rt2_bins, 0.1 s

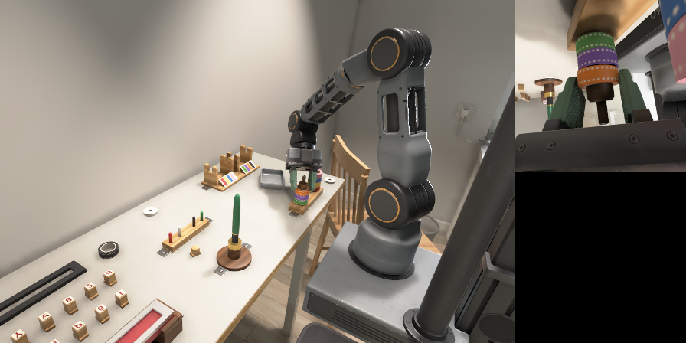R 307 -50 78, -34 54 -77, -84 -54 -1, 41. Base. Camera 46 704 494, 43 -79 -44, -86 -51 7

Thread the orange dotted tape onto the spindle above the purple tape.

0 128 128 128 129 128 128 106 128 128 128
